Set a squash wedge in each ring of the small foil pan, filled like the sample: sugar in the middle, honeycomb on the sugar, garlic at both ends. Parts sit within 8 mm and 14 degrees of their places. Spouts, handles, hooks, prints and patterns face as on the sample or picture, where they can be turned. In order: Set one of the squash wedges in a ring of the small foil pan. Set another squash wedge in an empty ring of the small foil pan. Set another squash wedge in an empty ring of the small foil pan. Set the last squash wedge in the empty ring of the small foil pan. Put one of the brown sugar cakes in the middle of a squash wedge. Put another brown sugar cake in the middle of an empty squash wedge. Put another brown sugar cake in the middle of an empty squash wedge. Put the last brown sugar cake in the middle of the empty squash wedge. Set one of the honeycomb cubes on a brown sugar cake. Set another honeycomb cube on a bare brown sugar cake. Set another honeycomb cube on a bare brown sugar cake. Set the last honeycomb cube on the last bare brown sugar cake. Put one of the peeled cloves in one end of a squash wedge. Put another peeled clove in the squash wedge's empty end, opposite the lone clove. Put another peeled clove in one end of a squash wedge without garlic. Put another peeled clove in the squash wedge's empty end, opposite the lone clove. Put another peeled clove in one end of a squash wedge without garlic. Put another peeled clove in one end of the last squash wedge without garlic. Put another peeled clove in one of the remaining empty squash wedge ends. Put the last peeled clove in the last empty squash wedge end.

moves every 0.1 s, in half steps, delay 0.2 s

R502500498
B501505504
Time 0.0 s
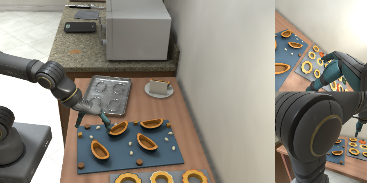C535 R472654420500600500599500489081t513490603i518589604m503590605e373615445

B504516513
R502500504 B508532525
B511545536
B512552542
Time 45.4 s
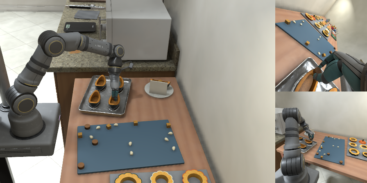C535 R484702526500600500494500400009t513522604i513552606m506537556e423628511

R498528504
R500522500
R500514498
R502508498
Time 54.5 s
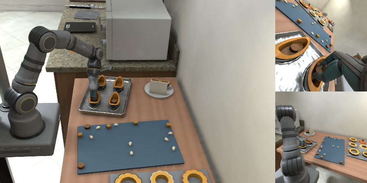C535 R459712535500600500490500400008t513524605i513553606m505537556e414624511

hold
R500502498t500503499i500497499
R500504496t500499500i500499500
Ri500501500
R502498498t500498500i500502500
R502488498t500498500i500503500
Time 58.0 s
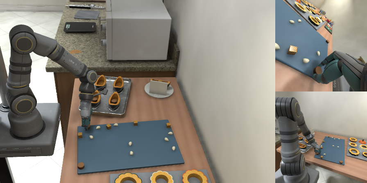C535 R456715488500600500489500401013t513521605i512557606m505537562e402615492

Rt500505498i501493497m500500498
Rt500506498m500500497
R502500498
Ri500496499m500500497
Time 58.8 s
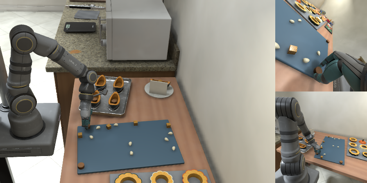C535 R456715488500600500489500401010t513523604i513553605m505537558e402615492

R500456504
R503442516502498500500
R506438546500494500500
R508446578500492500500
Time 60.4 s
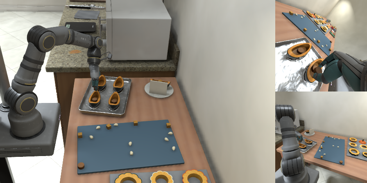C535 R460700545500600500503500400009t513523604i513553605m505537555e414624513

R509528592502494500500
R508540568502494500500
R506542538
R503536516
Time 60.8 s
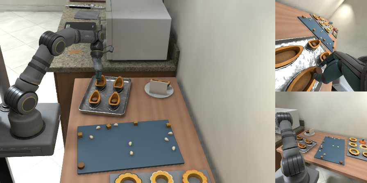C535 R462703566499600499507499400009t513523604i513553605m505537555e419636526

R502528504
R500520500
R500514498
hold
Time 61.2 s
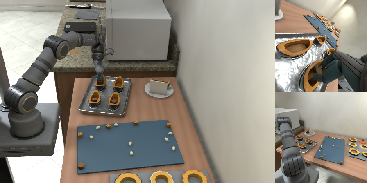C535 R462710571499600499509500400009t513523604i513553605m505537555e421642531

hold
R502500498
hold
Rt502505499i500496499
hold
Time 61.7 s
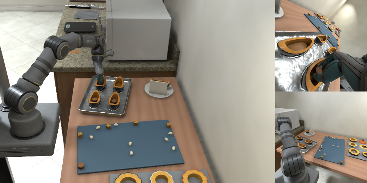C535 R462712571500600500509500400009t513523604i513553605m505537555e421642531

Rt501504499i500497499
R500500498t499501500i500499500
R500502498t499499500i501500500
Rt499498500i501501500
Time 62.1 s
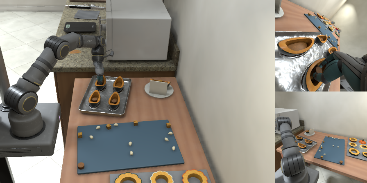C535 R462712571500600500509500400009t514523604i513553605m505537555e421642531

R502498498t499498500i500502500
R502486498t500497500i500503500
R502472498t500495500i500506500m500500501
R499454488500500498500t500496500i500506500m500501503
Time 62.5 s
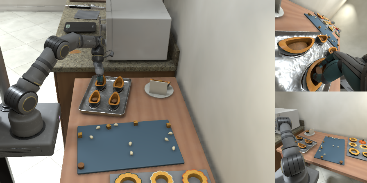C535 R462712571500600500509500400012t513521604i514554606m505537555e421642531

R498442470t499500500i499503500m500500505
R496448434500502498500t499498500i499504500m500500505
R495462398500504498500m500499504
R493480376500506498500t500498500m500500502
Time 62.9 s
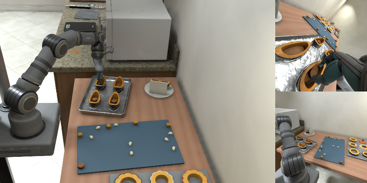C535 R462705569500600500509500400019t513517604i513560606m505537558e420639529

R493492368500506498500
R493498366500506498500m500500501
R493500366500506498500
R493498366500506498500
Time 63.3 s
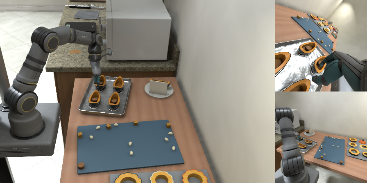C535 R461700549502600500506500400021t513516604i512563606m505537562e414625515

R493498366500506498500
R493500366500506498500
R493500368498506498500
R493500368498504498500
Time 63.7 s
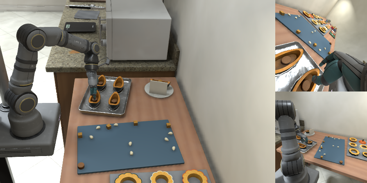C535 R460700524504600501502501400021t513516604i512563606m505536562e405617501

R493498368498504496500
R493500368500506496500
R493500368
R493500368498506498500
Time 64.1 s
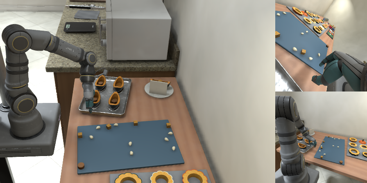C535 R459700500505600500499500400021t513516604i512563606m505536562e396614490

R493498368498506498500
R493498368498506498500
R493500368498504496500
R495500368498504496500
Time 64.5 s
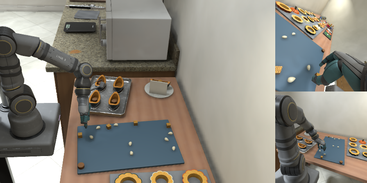C535 R457701475507600500495501400021t513516604i512563606m505536562e388614483

R495502370498506496500
R494506384
R495512402498504498500
R496516430
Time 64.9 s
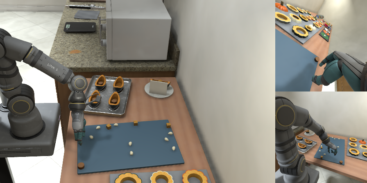C535 R456701451509600500492501400021t513516604i512563606m505536562e384615481

R498520454498502498500
R499516476
R499510490
R500504496
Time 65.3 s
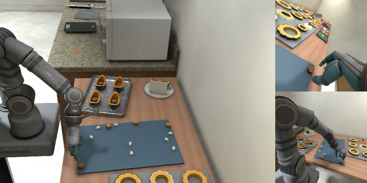C535 R455704437510600499491500400021t513516604i512563606m505536562e387614481

hold
hold
hold
R510514495
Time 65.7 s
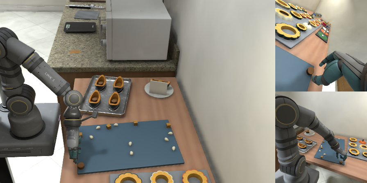C535 R454705435510599499490500400021t513516604i512563606m505536562e388614482

R516528491
R517540489
R514542491t500503500i500496500
R508536496t500505500i500494500
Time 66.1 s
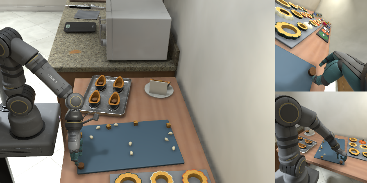C535 R456708434510599499490500400021t513516604i512563606m505536562e392614482

R504526498i500493500
R502514500t500504500i500493500
Rt500504500i500493500
Rt500504500i501493500
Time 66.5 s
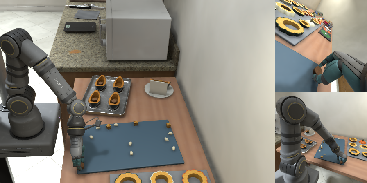C535 R457715433510599499490500400014t513520604i513557606m505536562e400615483

Rt500501500i501496499
Rt500505499i501493498m500500498
Rm500500497
Rt501508498i501493498
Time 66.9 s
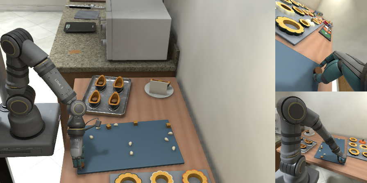C535 R457715434510599499490500400012t513521605i513553606m505536562e400615483

Rm500500497
hold
R502498498
R502488498t500506499m500500497
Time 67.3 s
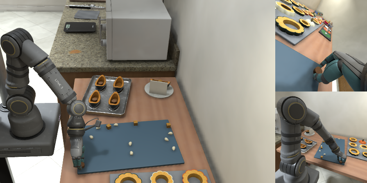C535 R457715434510599499490500400010t513522604i513553606m505537559e400615484

R502474500
R502452508
R505438520500498500500
R513438553500496500500
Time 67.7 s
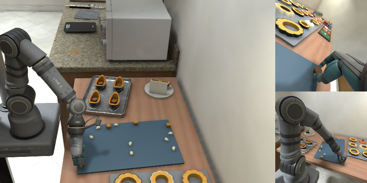C535 R457712434510599499490500400009t513523604i513552605m506537556e398615483

R521448585500496502500
R526468611500496502500
R529486621502496502500
R529498625502494500500
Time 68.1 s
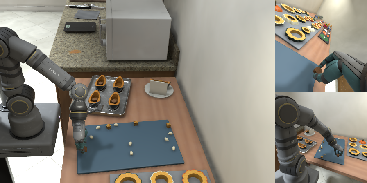C535 R460701445510599499492500400009t513523604i513552605m506537556e389614482

R529502627
R529502627500494500500
R529502625
R529500625502494502500
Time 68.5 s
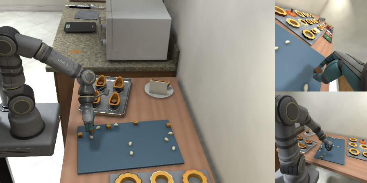C535 R465700468510599499495500400009t513523604i513552605m506537556e391614484

R529500625502494500500
R529500625502494500500
R529500625
R529500623502496500500
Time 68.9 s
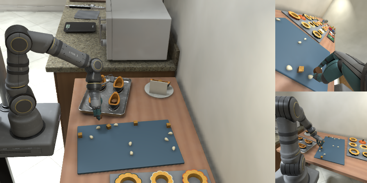C535 R470700491510599499499500400009t513523604i513552605m506537556e399615490

R529500623502494500500e547522560
R529500623500494500500t501506499
R529500625500494500500
R529500623
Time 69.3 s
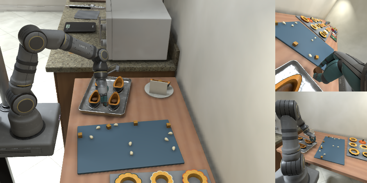C535 R475700514510599500502500400009t513523604i513552605m506537556e409618499

R529500623502494500500
R527500623502494500500
R529500623502494500500
R529504623502494500500
